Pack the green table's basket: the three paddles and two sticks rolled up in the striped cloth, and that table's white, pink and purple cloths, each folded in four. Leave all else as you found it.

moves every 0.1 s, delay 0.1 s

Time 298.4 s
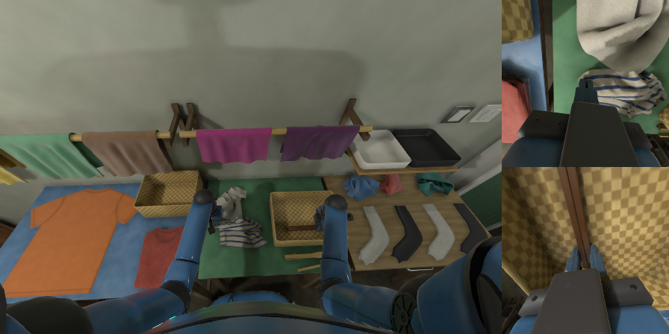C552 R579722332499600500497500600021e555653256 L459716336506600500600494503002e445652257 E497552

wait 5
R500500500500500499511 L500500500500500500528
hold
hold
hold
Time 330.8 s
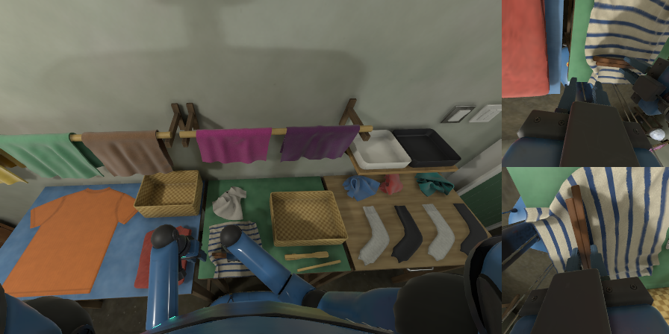C552 R482720302500600500497500600021e542653250 L449702295526597496597474505033e446651218 E497552

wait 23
R500500500
R500502500
R499504500
R499504500
R500505500
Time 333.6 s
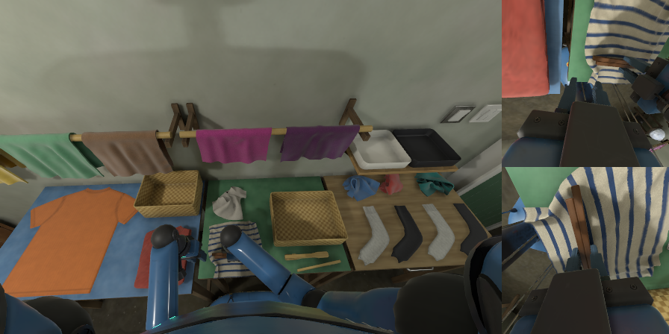C552 R482721302500600500497500600021e542653250 L449702295526597496597474505033e446651218 E497552

R500505500
R500504500
hold
hold
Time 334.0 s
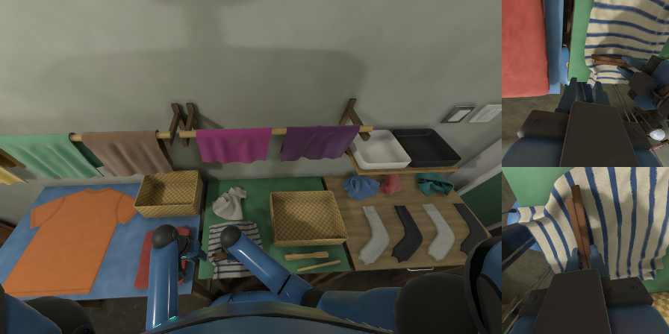C552 R482723302500600500497500600021e542653251 L449702295526597496597474505033e446651218 E497552

hold
R501500500500499500510
R501500500500499500509
R500500500
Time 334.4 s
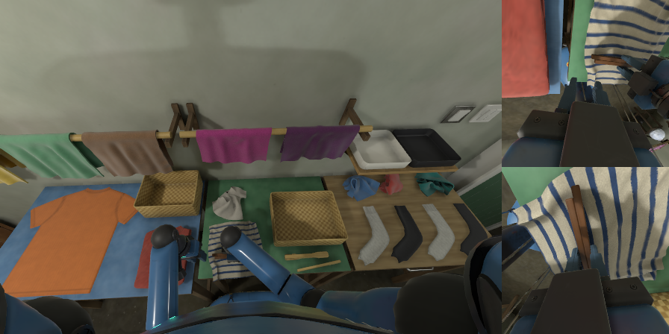C552 R482723302500600500496500600021e542653251 L449702295526597496597474505033e446651218 E497552

hold
hold
hold
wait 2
R502486500499501500500
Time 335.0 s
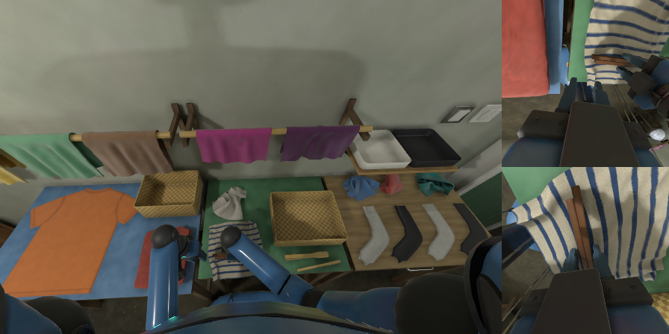C552 R482723302500600500496500600030e542653251 L449702295526597496597474505033e446651218 E497552

R506473500
R514476499
R523485497
R534490496
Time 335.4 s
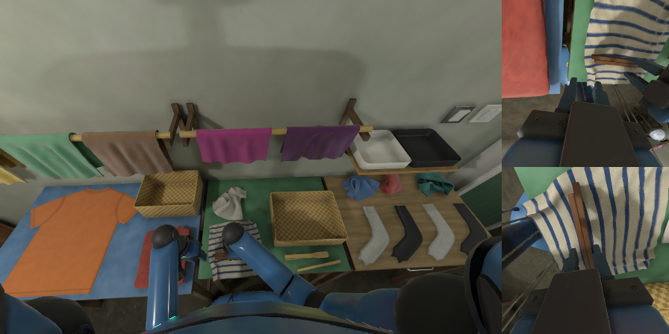C552 R485715302500600499497501600030e544653249 L449702295526596496597474505033e447651218 E497552

R542492496
R546495496
R545497497
R542499499
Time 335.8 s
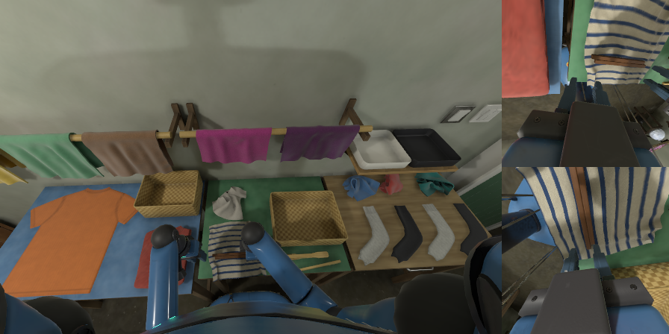C552 R502711300499600499497501600030e554654239 L449702295526596496597474505033e446651218 E497552

R539500500
R538501500
R539501501499500499500
R539501501
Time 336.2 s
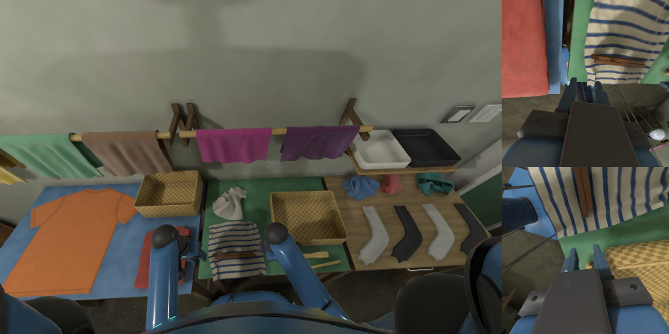C552 R520711300499600499497501600030e558652230 L449702295526596496597474505033e446651218 E497552

R538501501499500499497
R536501501499500499497
R535502501499500499500
R533502501
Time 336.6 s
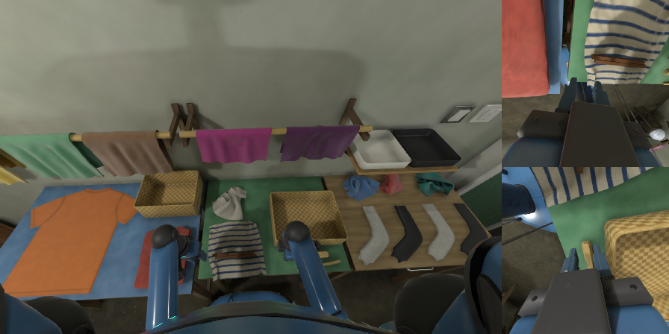C552 R535711300499600497497503600030e555652224 L449702295526597496597474505033e446651218 E497552

R531503502
R529506502
R527509502
R522509502
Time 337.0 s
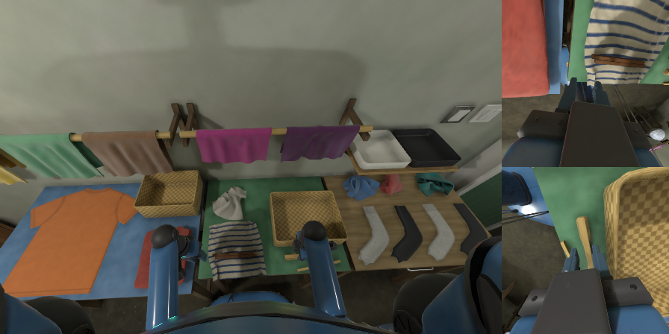C552 R551713300500600496497504600027e551651222 L449702295526597496597474505033e446651218 E497552

R517509502
R510506501
R503502500
hold
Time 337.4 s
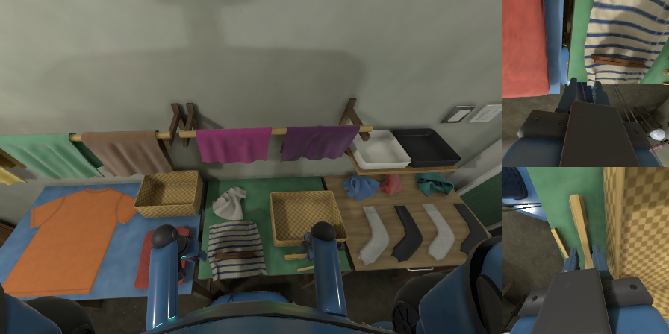C552 R559717300500600496497504600027e548652224 L449702295526597496597474505033e446651218 E497552

hold
hold
R500502500
R500505500
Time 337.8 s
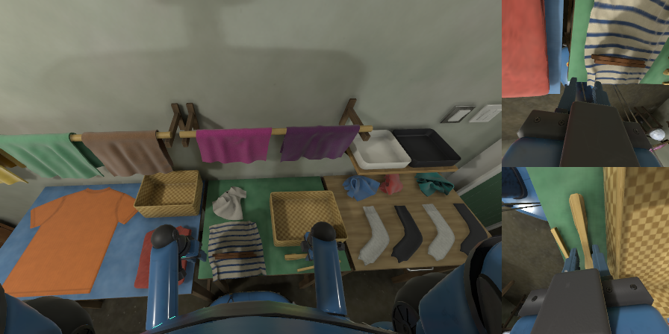C552 R559717301500600496497504600027e548652224 L449702295526597496597474505033e446651218 E497552

R500505500501500500500
R500505500
R500506500
R500505500501500500500
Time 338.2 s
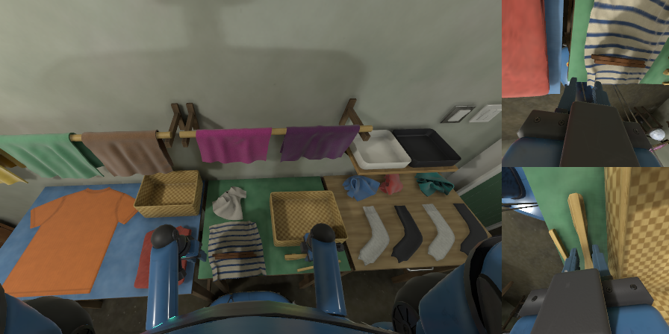C552 R559719301500600497497503600027e548652223 L449702295526597496597474505033e446651218 E497552

R500505500
R500505500501500500500
R500505500
R500506499501500500500
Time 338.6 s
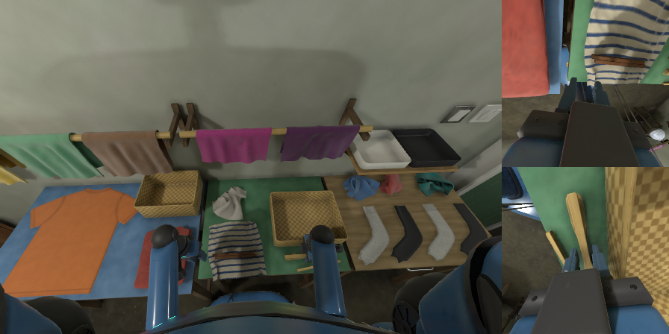C552 R559722301500600499497501600027e548652223 L449702295526597496597474505033e446651218 E497552

R500505500
R500503500
hold
hold
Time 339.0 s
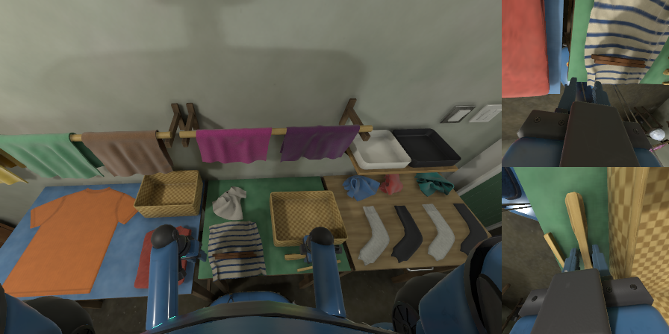C552 R559724300500600499497501600027e548651223 L449702295526597496597474505033e446651218 E497552

R500500500500500500496
hold
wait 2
R500500500500500500496
hold
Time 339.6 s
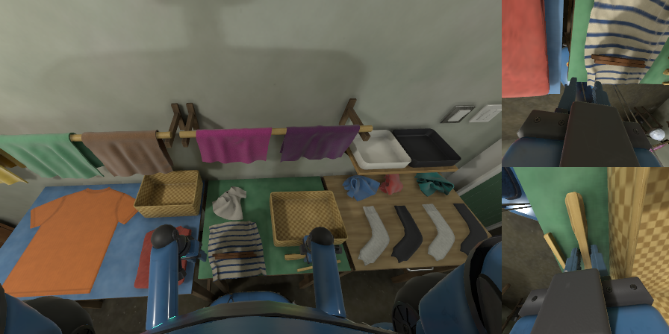C552 R559724300500600499497501600023e548651223 L449702295526597496597474505033e446651218 E497552

R500500500500500500496
hold
R500499500500500500496
hold
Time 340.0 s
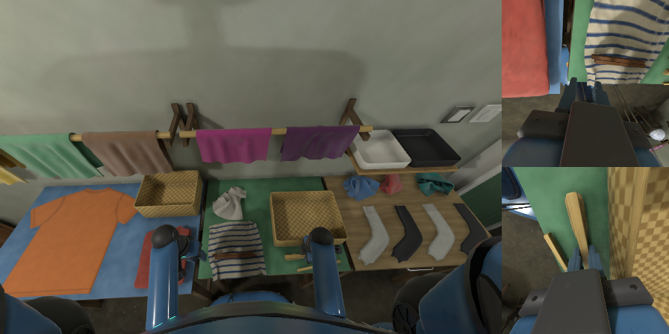C552 R559724300500600499497501600015e548651223 L449702295526597496597474505033e446651218 E497552

R500500500500500500496
hold
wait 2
R498487500501500501500
R495475500
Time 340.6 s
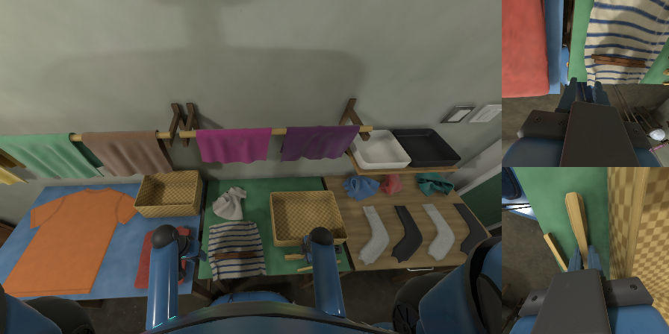C552 R559724301500600499497501600014e548651223 L449702295526597496597474505033e446651218 E497552

R490479499
R485488499
R480493499
R475495500
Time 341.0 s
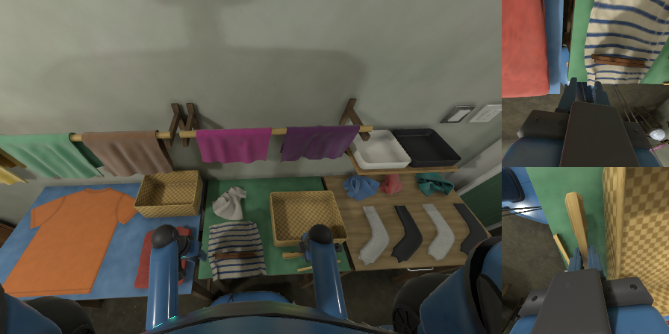C552 R554716301500600500496500600014e550651221 L449702295526597496597474505033e446651218 E497552

R470496499
R468497499
R468498499
R469498500
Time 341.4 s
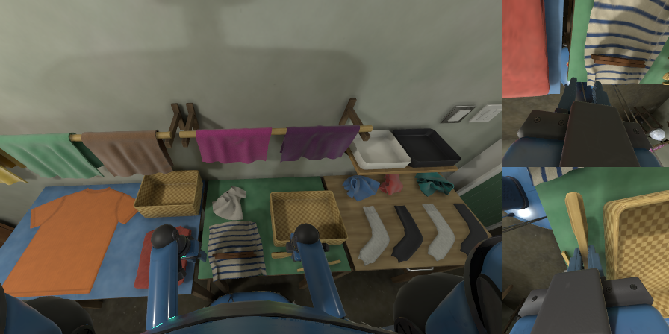C552 R542714300500600500496500600014e554651221 L449702295526597496597474505033e446651218 E497552

R470499500
R470500500
R470500500
R469499501
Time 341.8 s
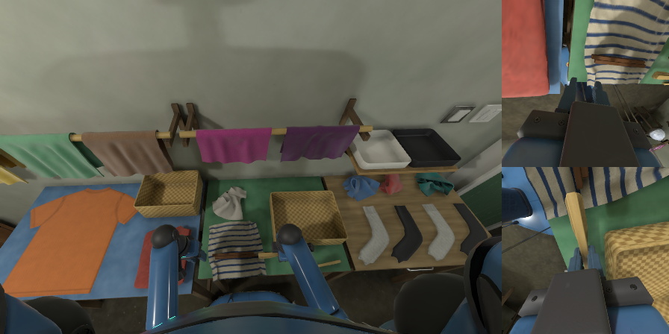C552 R528714300500600500496500600014e558652226 L449702295526597496597474505033e446651218 E497552

R468499501
R468500500
R469500501
R469499501
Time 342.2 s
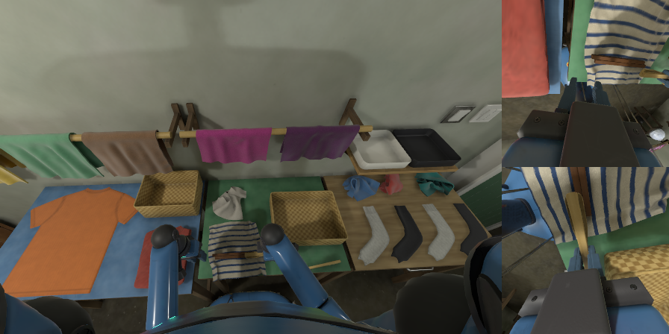C552 R516713301500600500497500600014e557653233 L449702295526597496597474505033e446651218 E497552

R469499501
R470500501
R472500501
R474499501
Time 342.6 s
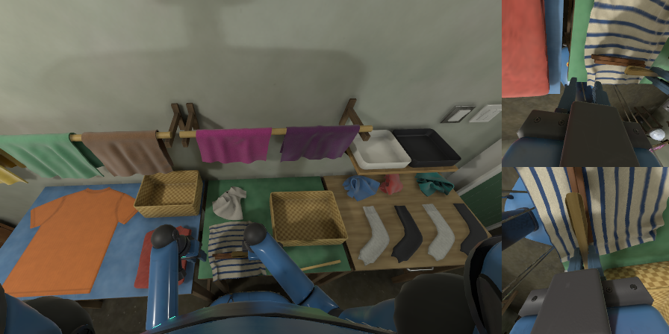C552 R502713301500600500497500600014e553654241 L449702295526597496597474505033e446651218 E497552

R476499501
R478500501
R480503501
R482507501
